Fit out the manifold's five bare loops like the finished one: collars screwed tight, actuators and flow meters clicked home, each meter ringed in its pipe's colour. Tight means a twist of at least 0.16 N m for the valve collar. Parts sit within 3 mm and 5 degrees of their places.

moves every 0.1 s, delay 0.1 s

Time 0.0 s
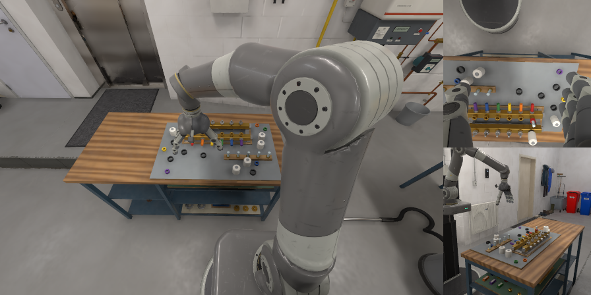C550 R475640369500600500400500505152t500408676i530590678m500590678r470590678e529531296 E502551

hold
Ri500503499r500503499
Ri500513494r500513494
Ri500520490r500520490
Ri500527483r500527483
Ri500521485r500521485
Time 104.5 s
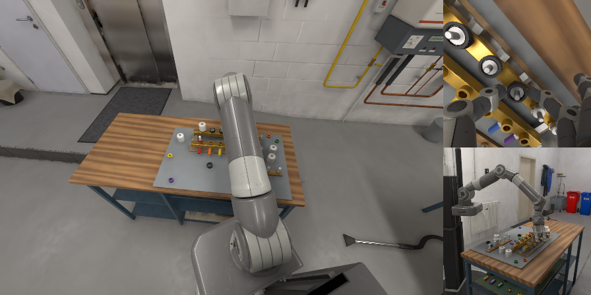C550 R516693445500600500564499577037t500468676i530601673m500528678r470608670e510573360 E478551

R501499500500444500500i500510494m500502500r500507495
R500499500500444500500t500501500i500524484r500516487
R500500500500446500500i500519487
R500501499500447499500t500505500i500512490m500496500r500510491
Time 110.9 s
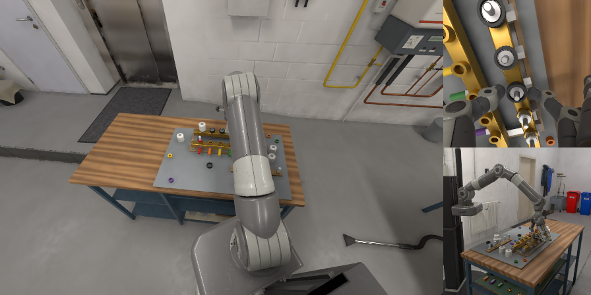C550 R516693445500600501521499598038t500468675i530613666m500529678r470615665e516572361 E478551

R500500500499446500500i500510492
R500501500500447500500t500504500m500496500
R500500500500447500500r500502498
R500500500500455500500t500500501m500496500
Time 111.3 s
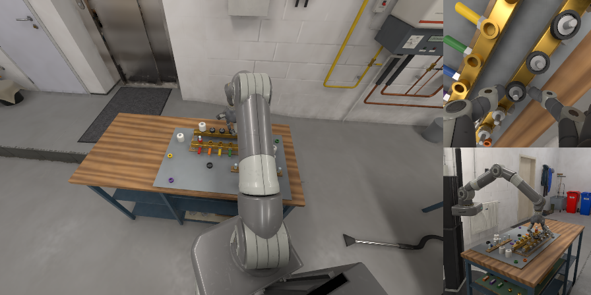C550 R515693445500600500441500581035t500469675i530625657m500528678r470624658e523573361 E478551

R500500501500476500500t500501500m500499500
Rt500504499i500497502m500495499r500496503
Rt500508498i500493506m500489497r500493506
Rt500509497i500493506m500488496r500492506
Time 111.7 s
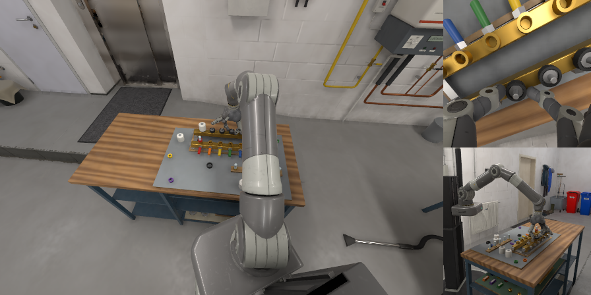C550 R516693445500600500419500559032t500470676i530622659m500525677r470622659e525573361 E478551

R500500500500509500500t500511497i500492506m500487496r500492506
R500499500500528500500i500492506r500492506
R500499500500544500500i500492506r500492505
R500499500500552500500i500492505r500492505
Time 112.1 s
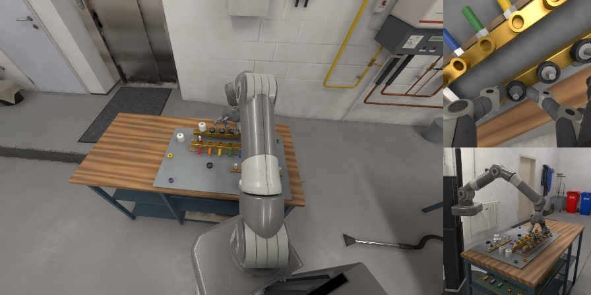C550 R516694445500600500439500579029t500471675i530613666m500524677r470612667e521573361 E478551

R499499500500555500500i500492505r500492505
R499500500500555500500i500493504r500492505
R499499500500555500500i500493504r500492505
R499499500500555500500i500494503r500492504
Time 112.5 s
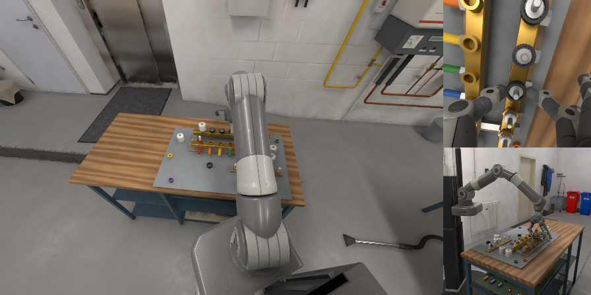C550 R516694445500600500518500598029t500471675i530604672m500524677r470602673e514573361 E478551

R499499500500555500500t500507498i500497501m500490497r500496502
R499499499500554500500t500502499i500502499m500497499r500502499
R499499500500549500500t500499500i500504498m500501500r500505497
R499500500500512500500t500498500m500502500r500504498
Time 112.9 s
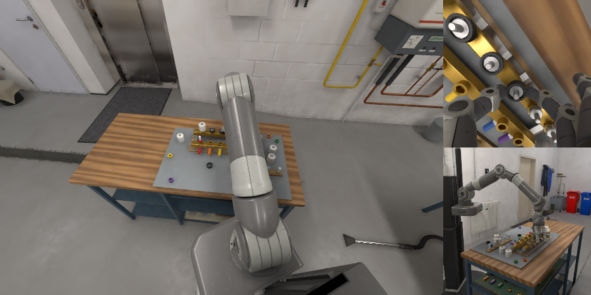C550 R516693445500600500585500552031t500471675i530601673m500525678r470599675e506575360 E478551

R499500500500468500500t500496500m500502500
R500500500500447500500m500502499
R500500500500444500500t500498500
R500500500500444500500i500503498m500502500r500503498
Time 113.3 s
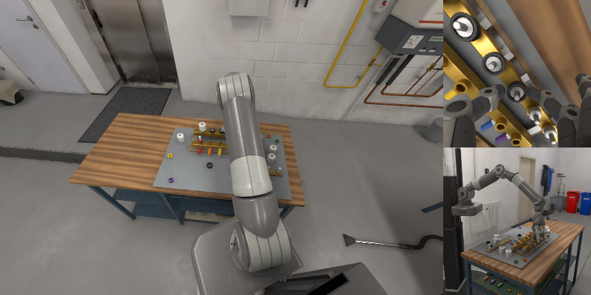C550 R516693445500600500553500585038t500467676i530603673m500528677r470602673e512573361 E478551

R500500500500444500500i500522484r500523484
R500500500500445500500t500503500i500519486m500497500r500521486
R500500500500446500500t500502501i500515488m500499501r500515488
R500500500500447500500t500504501i500506495m500497501
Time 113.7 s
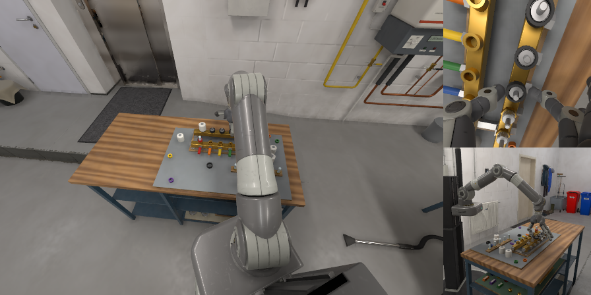C550 R515693445500600500471500596037t500468676i530621660m500528677r470621660e520573361 E478551

R501500500500449500500t500501500m500499500
R500500500500479500500t500504498i500498502m500495498r500499501
R500500500500521500500t500507497i500493506m500490496r500494505
R499500500500546500500t500509497i500493506m500488496r500492506
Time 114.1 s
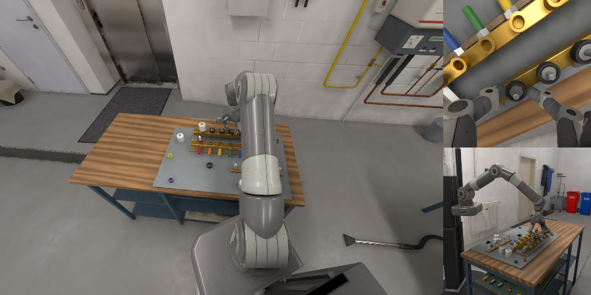C550 R515694445500600500431500572032t500470676i530623658m500525677r470623658e522573361 E478551

R499499500500554500500i500492506r500492506
R500499500500555500500t500509498i500492506m500489497r500492506
R499499500500555500500i500492506r500492505
R499499500500555500500i500492505r500492505
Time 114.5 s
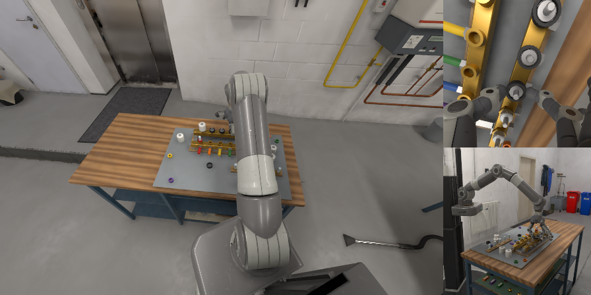C550 R516694445500600500505500600029t500471675i530614666m500524677r470613666e515573361 E478551

R499499500500555500500i500492505m500488497r500492505
R499499500501555500500t500505499i500498501m500493499r500498502
R499499500501555500500t500501500i500504497m500499500r500504498
R499499500500537500500t500499500i500506497m500501500
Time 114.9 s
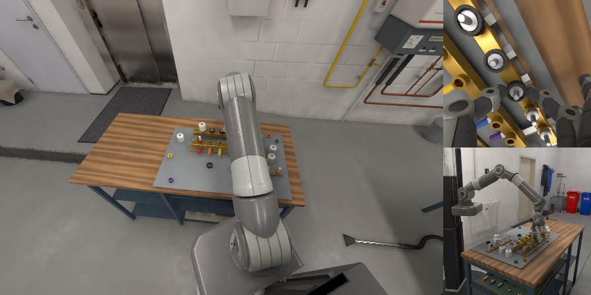C550 R516693445500600500579500562030t500471676i530607670m500525677r470607670e507574360 E478551

R499500500500493500500t500497500m500502499
R500501500500457500500t500496500m500502499
R501500500500445500500t500497500i500500499r500501499
R500500500500444500500i500502498
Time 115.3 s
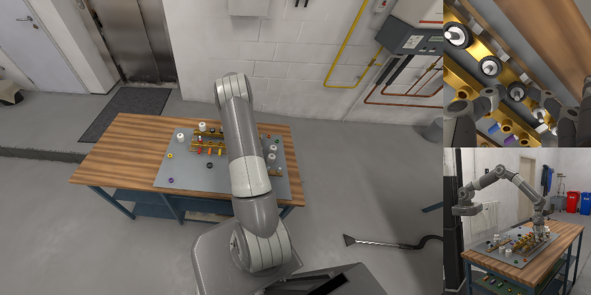C550 R516694446500600500564500577036t500468676i530613667m500528677r470610668e511574361 E478551

R499500500500444500500i500509493m500502501r500507495
R500499500500444500500t500502500i500514488m500500501r500513490
R500499500500445500500t500505499i500510492m500495499r500508494
R500500499500446500500t500505500i500507493m500496500r500507494
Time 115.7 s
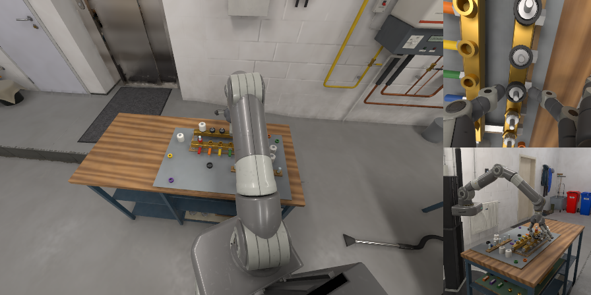C550 R516693446500600501483499599037t500468676i530618662m500529678r470620661e519573361 E478551

R500501499500447499500t500501500m500500501r500504497
R500500500500457499500t500503499i500503497m500497499r500501500
R500500501499496500500t500506498i500499500m500491497r500494505
R500500501500534500500t500509497i500496503m500488496r500493506
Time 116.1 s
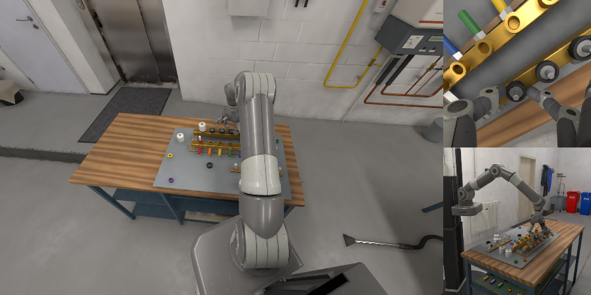C550 R515693445500600500426500567032t500470676i530619662m500525677r470624658e523573361 E478551

R500500501500551500500i500495504r500492506
R500499500500555500500t500510498i500496503m500488497r500492506
R501500500500555500500i500497502r500492506
R500500500500555500500r500492505
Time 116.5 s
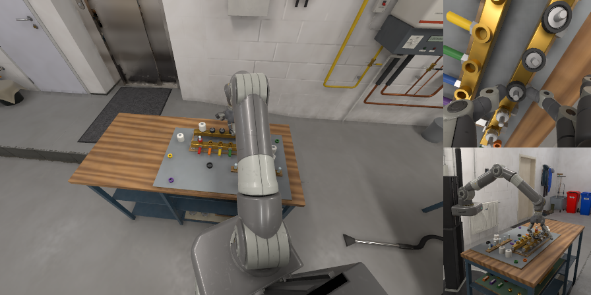C550 R515694445500600500493500600030t500471675i530610669m500524677r470613666e516573361 E478551

R500500500500555500500i500499500r500492505
R501500500500555500500t500507498i500501499m500489497r500494504
R500500499501555500500t500503499i500502499m500496499r500501500
R500500499501553500500t500499500m500501500r500505497
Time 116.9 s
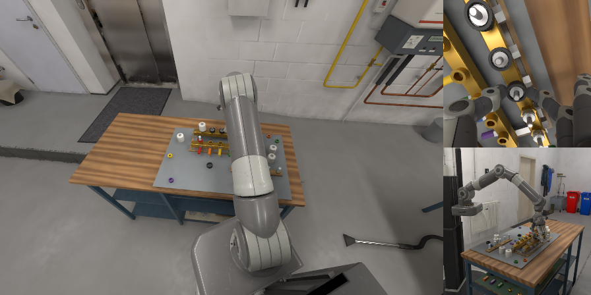C550 R516693446500600500570500571030t500472676i530604673m500525677r470605672e508574360 E478551

R501500498500521500500t500497500m500501500
R500500499500476500500t500496500m500502499
R500501500500450500500t500496500m500502499
R500500500500444500500
